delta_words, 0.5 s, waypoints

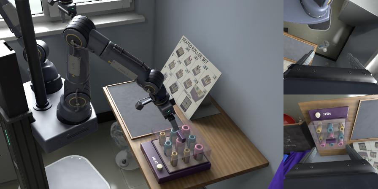R 133 911 1041, 35 93 13, -35 0 94, 99. L -369 791 1654, 0 100 0, -62 0 78, 110. Base. Camera 1161, 1 60 80, 100 -2 0

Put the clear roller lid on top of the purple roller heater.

done
